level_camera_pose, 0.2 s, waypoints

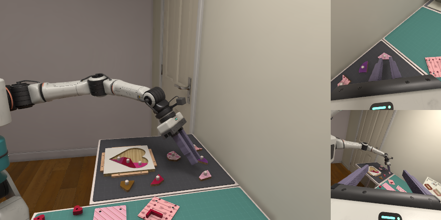R -467 116 333, 73 7 68, 67 -27 -69, 128. L 114 370 667, 57 78 -25, -40 0 -92, 23. Base. Camera 435, 1 28 96, 100 -3 0
R383529333573507568567473431128 L529593417557578475460500408023 B500500500

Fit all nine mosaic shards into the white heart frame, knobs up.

L530595417559578479466500406023
